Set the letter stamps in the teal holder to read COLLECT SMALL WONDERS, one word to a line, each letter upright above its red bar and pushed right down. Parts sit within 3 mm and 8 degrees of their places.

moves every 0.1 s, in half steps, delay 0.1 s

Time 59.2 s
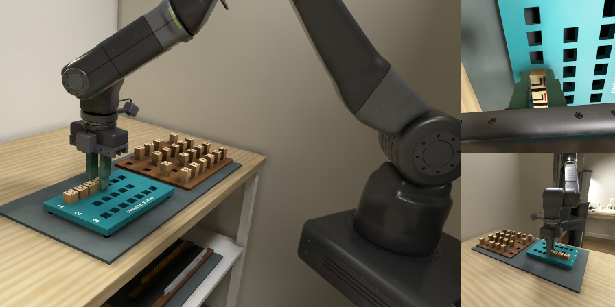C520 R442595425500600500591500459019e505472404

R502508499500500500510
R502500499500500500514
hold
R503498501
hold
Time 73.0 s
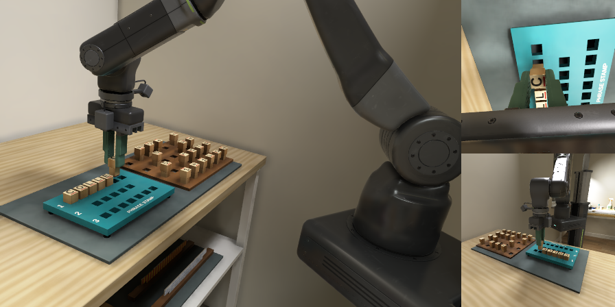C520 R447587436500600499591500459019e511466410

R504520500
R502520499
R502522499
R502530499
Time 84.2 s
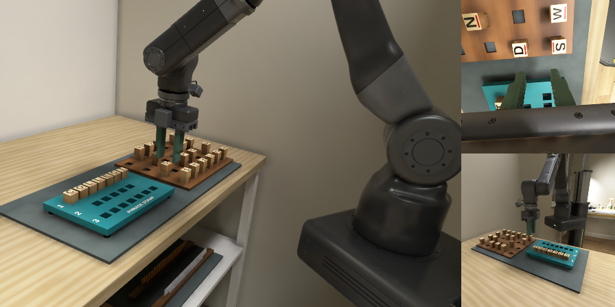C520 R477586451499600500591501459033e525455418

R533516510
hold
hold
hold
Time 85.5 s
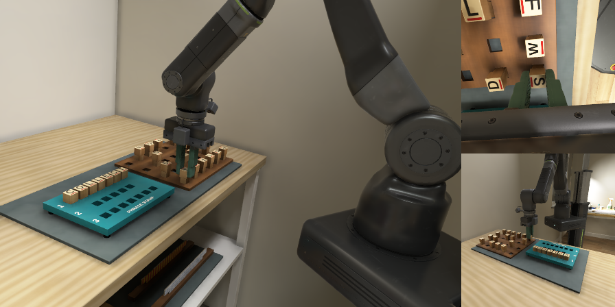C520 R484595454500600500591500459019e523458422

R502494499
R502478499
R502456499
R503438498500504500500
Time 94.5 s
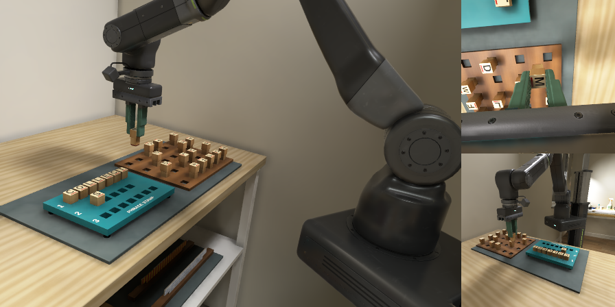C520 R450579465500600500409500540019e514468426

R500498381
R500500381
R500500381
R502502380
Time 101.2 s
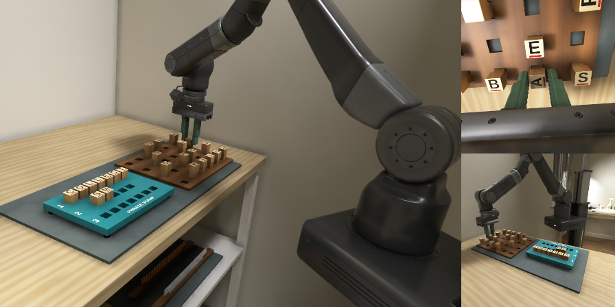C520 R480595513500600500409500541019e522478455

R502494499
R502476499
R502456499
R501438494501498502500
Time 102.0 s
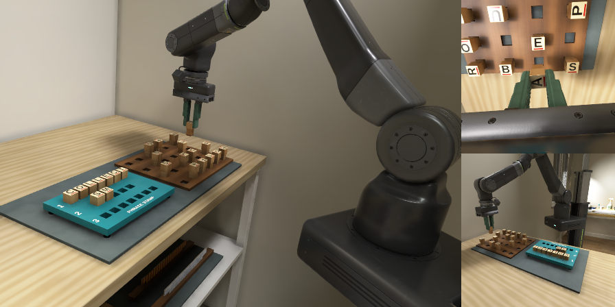C520 R480581511500600500405500532019e526469450

R476492414500418500500
R473498406500410500500
R473498406500408500500
R473500406497408499500
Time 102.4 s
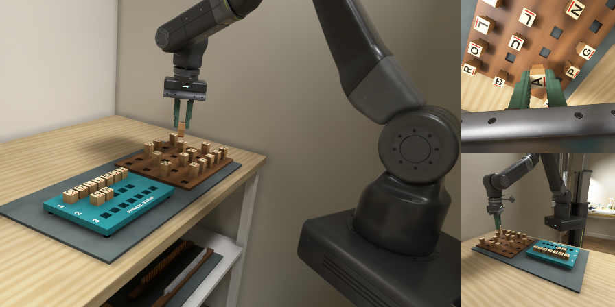C520 R474579494500600501403500476019e525464439

R475498405497408499500
R473500406500408500500
R473498406501410502500
R473498406498410501500
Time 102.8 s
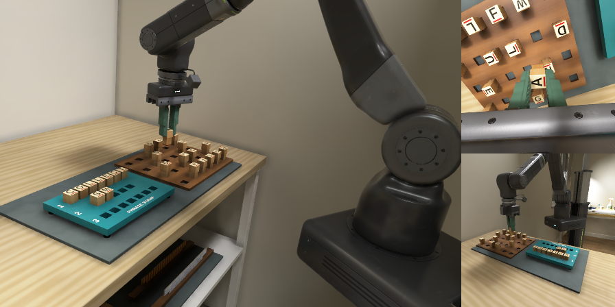C520 R468579473500600500441500419019e523460428

R474498407498408501500
R474498407500408500500
R476498406500408500500
R475498405500408500500
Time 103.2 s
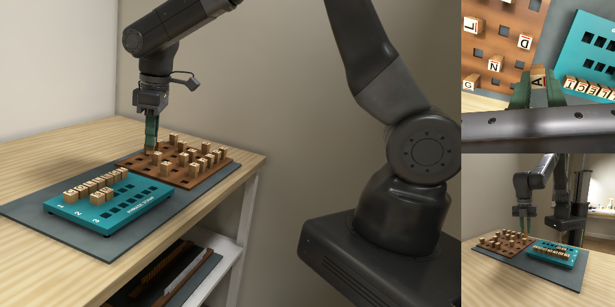C520 R462579453500600500505500400019e521458418

R473500406498408501500
R474502407498410501500
R476508411500412500500
R480516425500428500500
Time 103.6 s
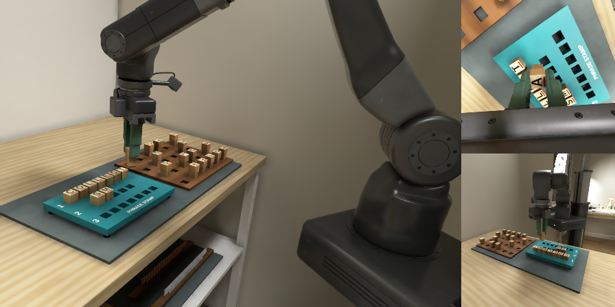C520 R456579433500600500567500426019e519458407

R486520445498448501500
R494514473498472501500
R500504493
hold
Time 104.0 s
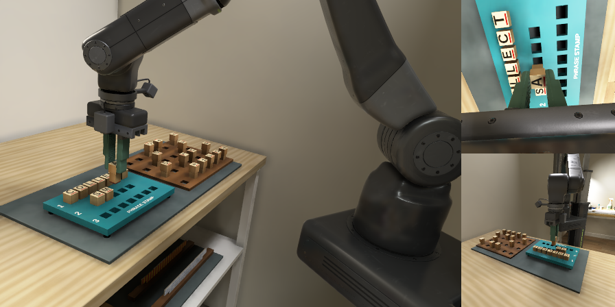C520 R452583420500600500591500459019e516460401

hold
R503498501500500500500
hold
R502508499
R502524499
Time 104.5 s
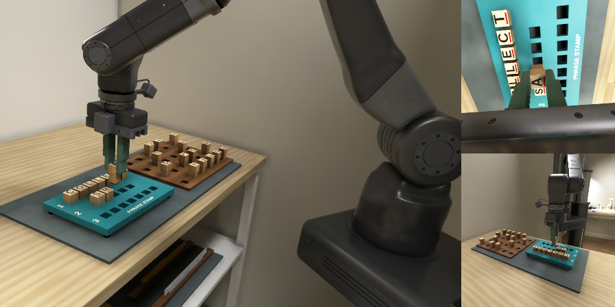C520 R452583421500600500591500459019e516460401

R503532501
R503526501
R503522501
R502520499
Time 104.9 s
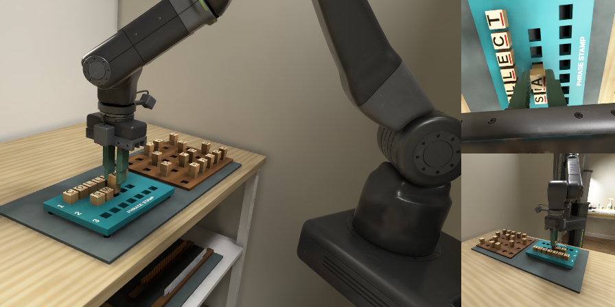C520 R452589421500600500591500459019e513463401

R502520499
R502526499
R502530499
R503530501
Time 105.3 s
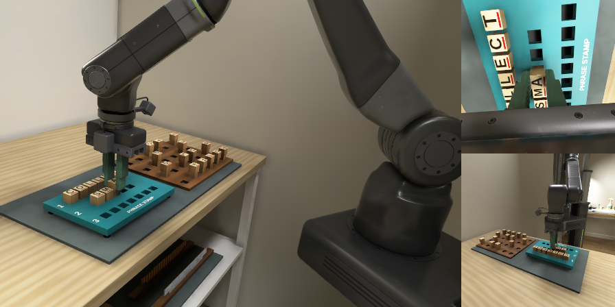C520 R452593421500600500591500459019e511465401

R502526499
R503520498
R503516498
hold
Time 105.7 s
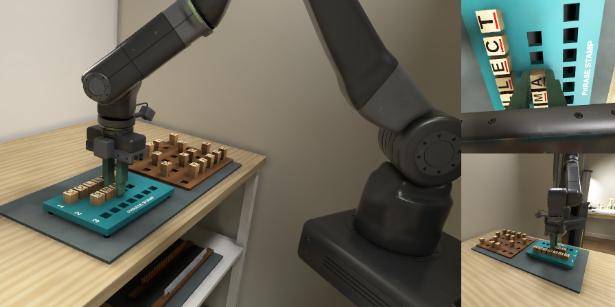C520 R452595421500600500591500459019e509467402

hold
R502508499500500500510
R502500499500500500514
R502498499
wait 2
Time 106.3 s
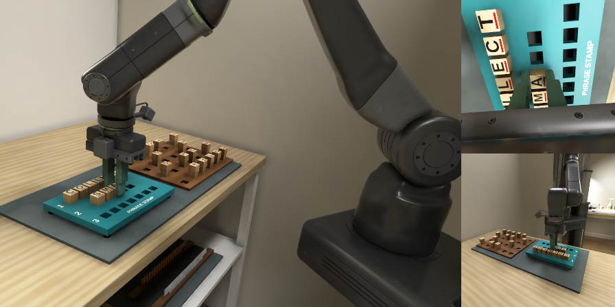C520 R452595421500600500591500459019e510466401

hold
hold
R503494501
R503476501
R503458501
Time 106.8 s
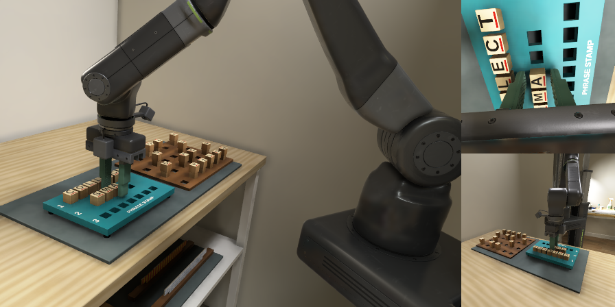C520 R452595421500600500591500459033e510466401

R504454502500502500500
R508464509500508500500
R517474530500524500500
R526484552500540500500
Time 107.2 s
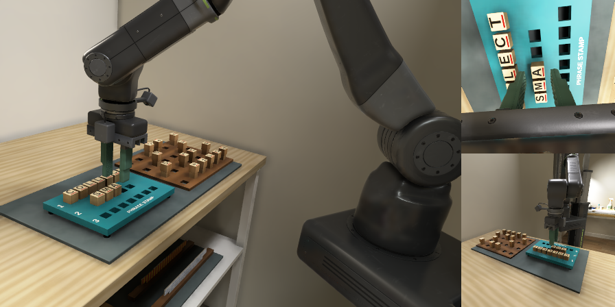C520 R453587421500600500590500457033e515462402

R540492577500558500500
R549496595500574500500
R552498604500580500500
R552498604500582500500
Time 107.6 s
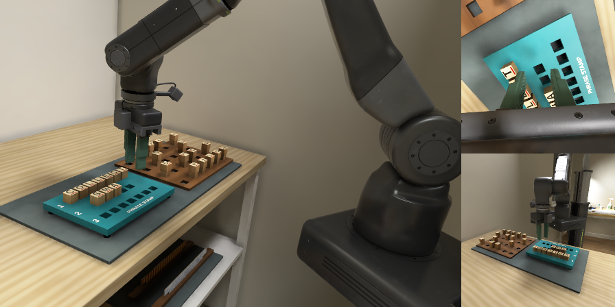C520 R460585437500600500565500424033e519459410

R552500604500582500500
R552500604502580499500
R554504603502580499500
R552510600502578499500
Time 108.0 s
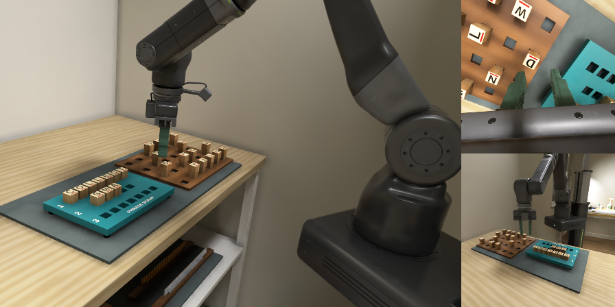C520 R471585460500600500510500400033e523459423

R543518582500564500500
R530522559500546500500
R517514530502524499500
R508504509503508501500
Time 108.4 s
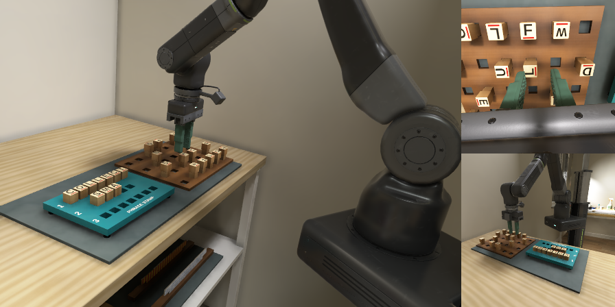C520 R479588476500600499466499406033e524462434

hold
hold
R500516500
R500532500
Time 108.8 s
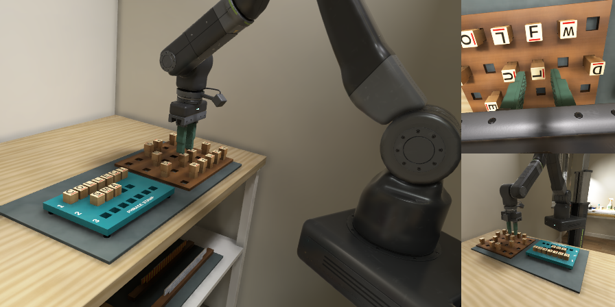C520 R481589479500600500459500409033e524462434

R502530499
R502518499500500500467
hold
hold
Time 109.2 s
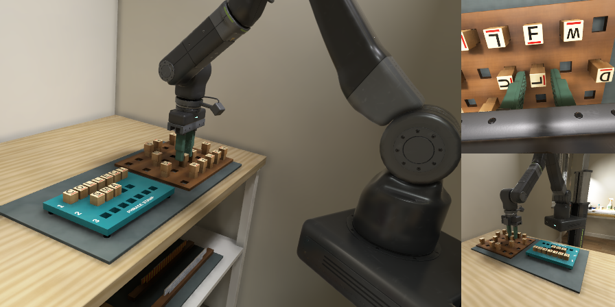C520 R480595479500600500459500409033e521465436

hold
hold
hold
R502496499
R502478499
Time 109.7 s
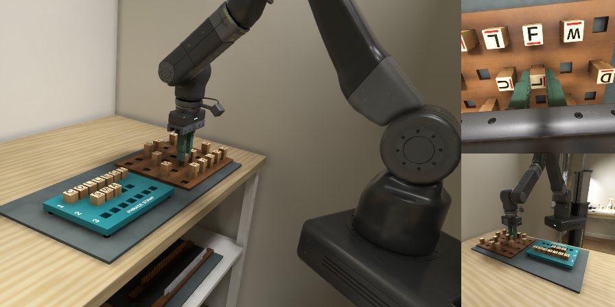C520 R480595479500600500459500409019e521465436

R502456499
R501438497500498500500
R498432489500492500500
R490444473500476500500
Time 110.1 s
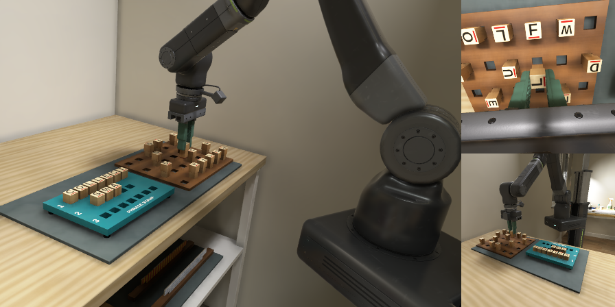C520 R480585478500600500460500408019e525461434

R480464454500460500500
R468482431500442500500
R458494413500426500500
R456498405500420500500
